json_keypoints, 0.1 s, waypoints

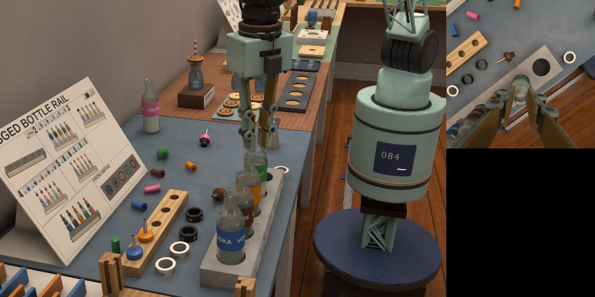R 706 -365 190, 0 0 -100, -71 71 0, 26. Base. Camera 1703 -175 665, -87 -23 -44, -26 97 0
{"arm": {"points": [705.7, -364.9, 309.7, 721.7, -380.8, 189.7, 689.5, -348.4, 189.8]}, "base": [0.0, 0.0, 0.000]}

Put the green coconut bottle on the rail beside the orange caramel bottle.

{"arm": {"points": [705.4, -364.1, 304.7, 716.7, -377.1, 184.7, 692.5, -352.6, 184.8]}, "base": [0.2, 0.0, 0.000]}
